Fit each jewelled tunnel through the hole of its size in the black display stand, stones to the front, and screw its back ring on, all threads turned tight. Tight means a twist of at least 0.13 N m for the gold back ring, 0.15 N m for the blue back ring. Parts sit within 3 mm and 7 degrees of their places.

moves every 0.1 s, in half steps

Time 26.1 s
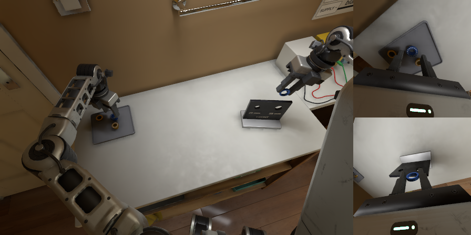C557 R589637360469595503595531491033e617581287 L429664363500600500588500452045e427603291

hold
L500514500
L500528500
L500532500
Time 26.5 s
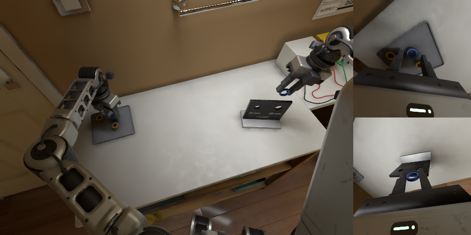C557 R589637360469595503595531491033e616581287 L429668363500600500588500453045e427604291

L500524500
L500514500
hold
hold
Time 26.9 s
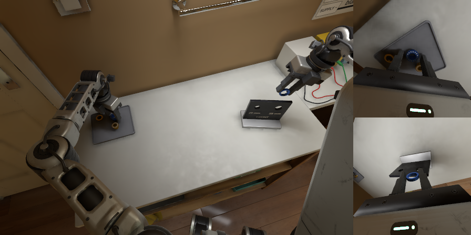C557 R589637360469595503595531491033e616581287 L429670363500600500588500452045e428605291

L500498500500500500460
L500498500500500500460
L500500500500500500460
L500500500500500500490
L500498500500500500490
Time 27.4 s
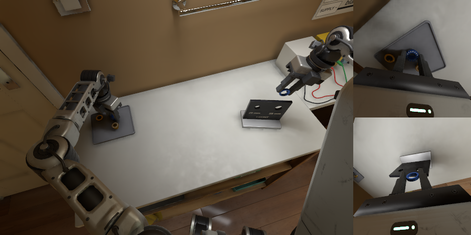C557 R589637360469595503595531491033e616581287 L429670363500600500588500452032e428605291

L500488500500500500490
L500474500
L500454500
L500442500
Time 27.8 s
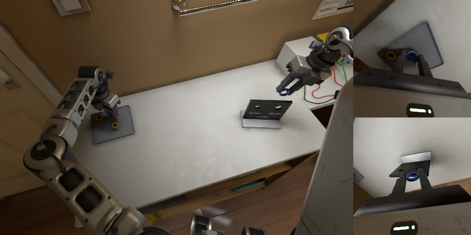C557 R589637360469595503595531491033e616581287 L429665363500600500588500452032e427603291

L500448500
L500466500
L500484500
hold
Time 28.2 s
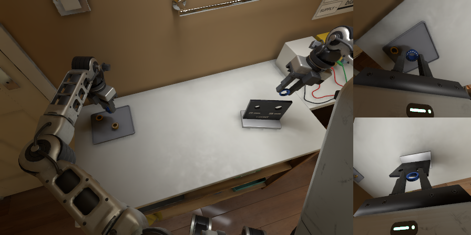C557 R589637360469595503595531491033e616581287 L429657363500600500588500453032e427601291

hold
hold
L508498499507506497500
L516496498515512494500
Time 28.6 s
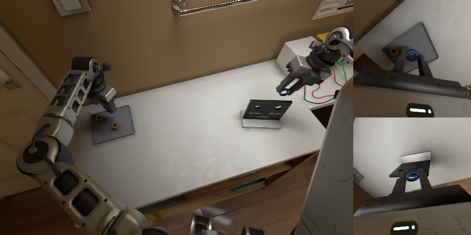C557 R589637360469595503595531491033e616581287 L431656363502600503586500450032e426601290

L525494498522518489500
L535492497526522486500
L552490494535526481500
L570486490542530476500
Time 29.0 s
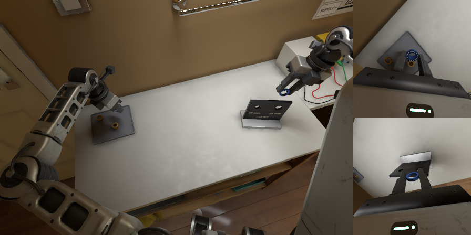C557 R589637360469595503595531491033e616581287 L440654362516596525576504436032e420602279

L588484483547530473500
L602482479547530469500
L617484475543530466500
L628486470541528466500
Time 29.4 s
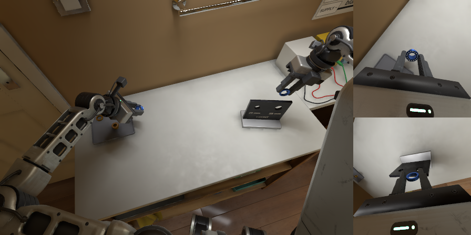C557 R589637360469595503595531491033e616581287 L463651357544576548562513423032e414603264

L634486467538524465500
L637488466531520466500
L637492466525518465500
L632492467521516465500
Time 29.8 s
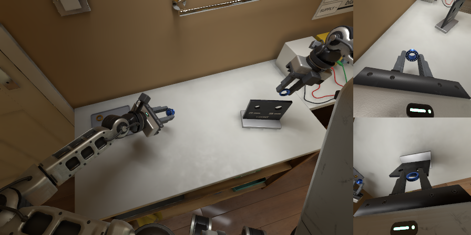C557 R589637360469595503595531491033e616581287 L493648349568550554554516418032e414603263

L611494472515510470500
L590496477508506475500
L582496478507506477500
L594496478506504475500
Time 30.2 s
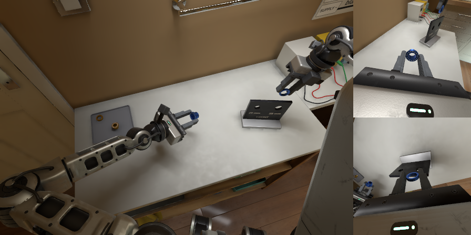C557 R589637360469595503595531492033e616581287 L513647344578531554553512416032e416606271

L615496475505502468500
L627496472503498464500
L630498471501494464500
L629500475499488465500
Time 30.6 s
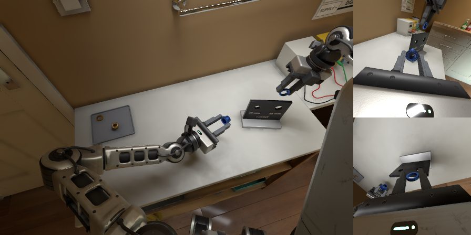C557 R589637360469595503595531491033e616581287 L541647338582509556556499417032e427615290

L627502478497482469500
L626504484494476473500e634580579
L625506488493468479500e656582564
L618508495496458487500e676582540
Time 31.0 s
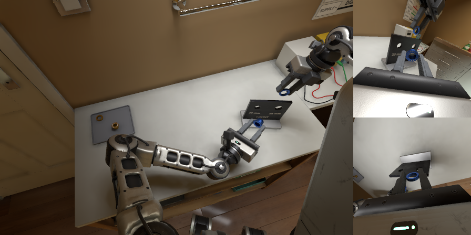C557 R589637360469595503595531491033e616581287 L569648335569497572571484431032e456632307

L607512502496446497500e690576514
L588512509499442508500
L567510514502440516500
L542508518503444519500
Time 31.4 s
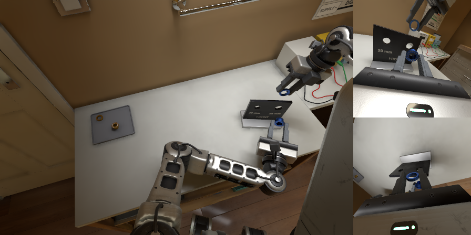C557 R589637360469595503595531491033e616581287 L586651337533501594594490467032e495645306

L523508522503452519500
L511504522504466515500
L504502517505478509500
L501500510503488505500
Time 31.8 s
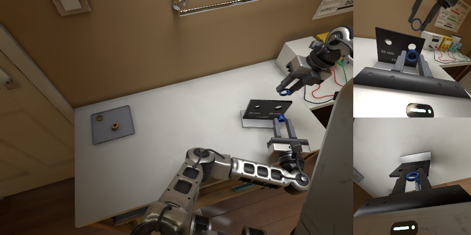C557 R589637360469595503595531491033e616581287 L588652341510500600600500490032e512646300

L499500504
hold
hold
R500502498 L500500500500500498500
R501512496 L500500502498500488500
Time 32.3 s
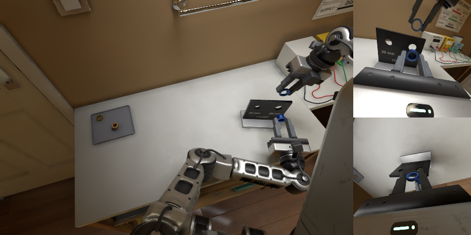C557 R589637360469595503595531492033e617581287 L588652341509500600600500491032e513646300

R501524496e514512498 L499500504496500471500
R501536494e518518501 L501500506496500447500
R501544494 L502498510495500426500
R501546496 L502498510493500414500
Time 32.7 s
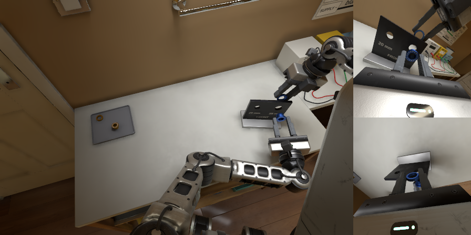C557 R589644359469595503595531491033e620584287 L588652343509500600593463492032e512649297

R501544496 L501500510491500408500
R500536498500498500500 L501500510492500406500e499520482
R500526498 L502500510492500406500e501516482
R498516498 L502500512492500406500e503518480
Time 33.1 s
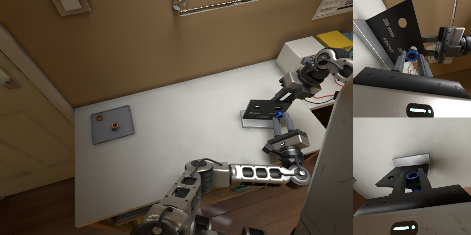C557 R589652358469595503595531492033e621587287 L589652345509500600546412496032e512654293

L502500510492500406500e503518478
R500500500 L502498510493500408500e503516480
L501498510494500416500
L499500508495500439500
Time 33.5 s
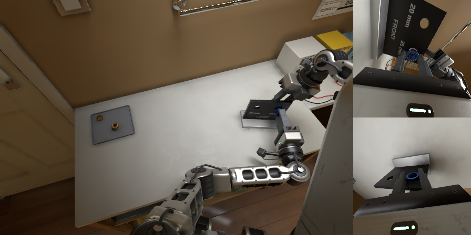C557 R589653358469595503595531492033e621588287 L589652348509500600480402501032e512657288

L501500504496500461500
L502500500497500481500
hold
hold
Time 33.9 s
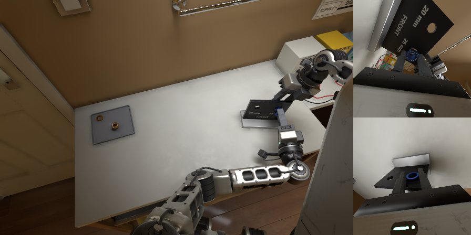C557 R589653358469595503595531492033e621588287 L589652348509500600463407504032e513658287

hold
R500500498 L500498502502500500500
R499500496 L499496506
R499502496498500500500 L501498510
L500498512
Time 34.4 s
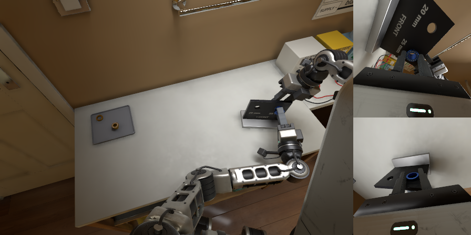C557 R589653358469595503595531492033e621588287 L589652350508500600463407503032e513658288

L500500512
L500500512
L500500512
L501500510
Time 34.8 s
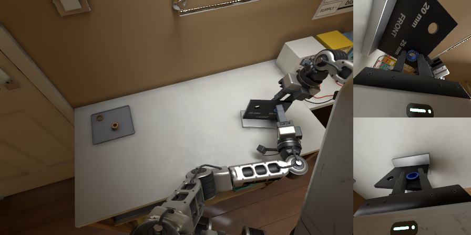C557 R589653358469595503595531492033e621588287 L589651353509499600463407503032e513657288

L501500506
R499500496
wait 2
L499500504503500545500
L499502504507500592500e496480528
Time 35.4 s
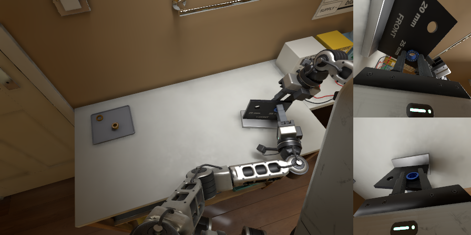C557 R589653358469595503595531492033e621588287 L590651353509500600475403502032e513656289

L499502504510500611500
L499502504509500615500
L499502504509500615500
L499502504510500613500
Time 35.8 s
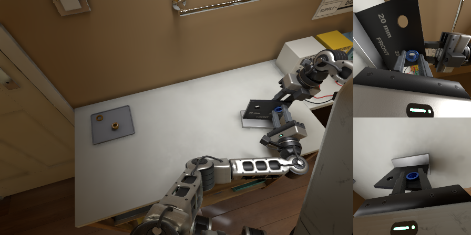C557 R589653358469595503595531492033e621588287 L590652353509500600555417495032e513651295

L498502502510500613500e500466530
L498500502509500615500
L498500502511500615500
L498500502512500613500
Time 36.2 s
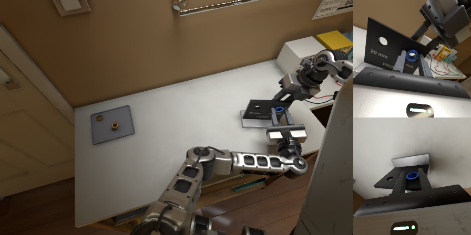C557 R589653358469595503595531492033e621588287 L589652353509500600599486491032e513644301

L498500502510498613500
L498500502510498613500
L498500500512500611500e511456520
L498500500512500611500
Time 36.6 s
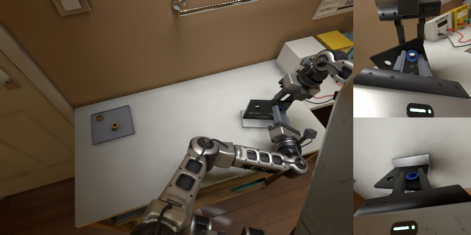C557 R589653358469595503595531492033e621588287 L589652353509500600575565493032e514636306

L500500500510498611500
L500500500510498613500
L500500500510500613500
L500500498509500604500
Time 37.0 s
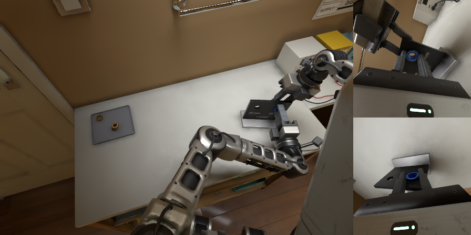C557 R589653358469595503595531492033e621588287 L589651353509499600501600501032e518627308

L499500496505500563500e511468506
L499500496501500522500
L499500496
hold
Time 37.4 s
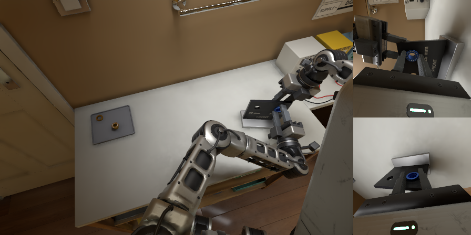C557 R589653358469595502595531492033e621588287 L589651352509500600472596503032e519622309

hold
L500500500500500500500
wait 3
L500500498500500498510
L500500498500500498508
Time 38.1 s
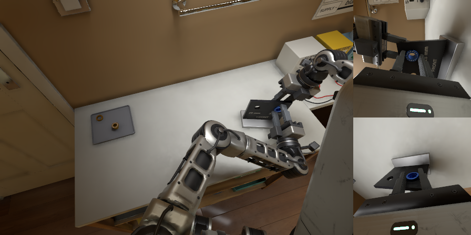C557 R589653358469595502595531492033e621588287 L589651352509499600472596503041e519622309

L500498498500500500500
L500498500
L500498500497500479500
L500500498494500434500
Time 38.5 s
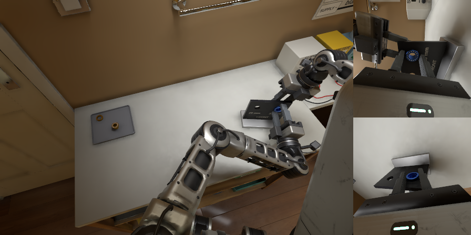C557 R589653358469595502595531492033e621588287 L589651352509500600484599501040e519623309

L501502496491500398500
L498502498489500383500
L500500500489500381500
L500498502491500383500
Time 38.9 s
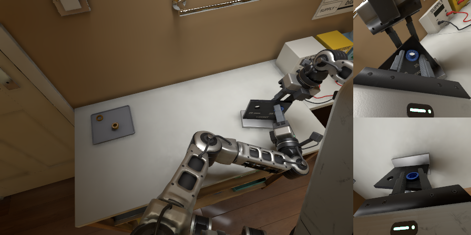C557 R589653358469595502595531492033e621588287 L589652352509500600565575494040e515633307

L500500500491500383500
L500500500491500381500
L500500500491500381500
L502500500491500383500e495532479
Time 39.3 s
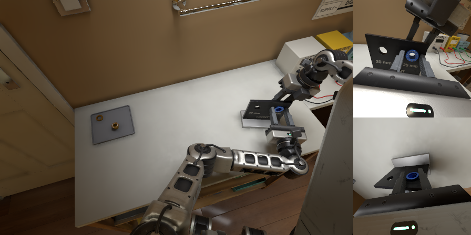C557 R589653358469595502595531492033e621588287 L589652352508500600600496492040e513643302

L500500500489500383500
R498500498 L500498500489500381500
L500498500491500381500
L502498500491500383500
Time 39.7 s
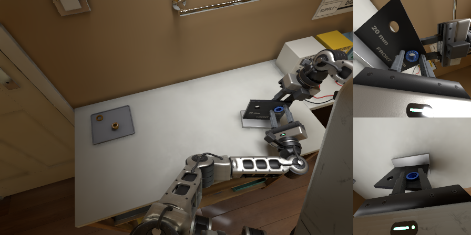C557 R589653358469595502595531492033e621588287 L589651353508500600560420495040e512650297

L500500500489500383500e500526476
L500500500489502381500
L500498500492500392500
L500500500494500418500
